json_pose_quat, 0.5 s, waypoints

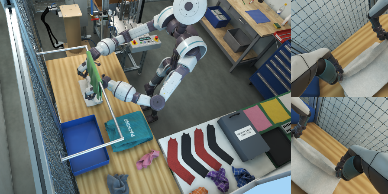R 784 -140 97, -3 0 -100, 99 15 -3, 0, tips 20 47 154, 31 64 155, 6 64 154. L 782 101 96, -3 1 -100, -99 13 3, 0, tips 21 -45 154, 30 -65 156, 6 -63 154. Base. Camera 995 1077 1669, -35 -44 -82, -91 37 19
{"right": {"position": [0.784, -0.140, 0.097], "rotation": [0.012, -0.651, -0.759, 0.010], "gripper": 0.000, "thumb": [0.020, 0.047, 0.154], "index": [0.031, 0.064, 0.155], "middle": [0.006, 0.064, 0.154]}, "left": {"position": [0.782, 0.101, 0.096], "rotation": [0.009, 0.658, -0.753, -0.012], "gripper": 0.000, "thumb": [0.021, -0.045, 0.154], "index": [0.030, -0.065, 0.156], "middle": [0.006, -0.063, 0.154]}, "base": [0.000, 0.000, 0.000]}

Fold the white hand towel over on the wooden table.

{"right": {"position": [0.817, -0.140, 0.059], "rotation": [0.020, -0.651, -0.759, 0.020], "thumb": [0.026, 0.085, 0.138], "index": [0.028, 0.040, 0.144], "middle": [0.007, 0.054, 0.149]}, "left": {"position": [0.814, 0.102, 0.057], "rotation": [0.022, 0.657, -0.753, -0.025], "thumb": [0.026, -0.082, 0.138], "index": [0.028, -0.039, 0.143], "middle": [0.007, -0.054, 0.149]}}
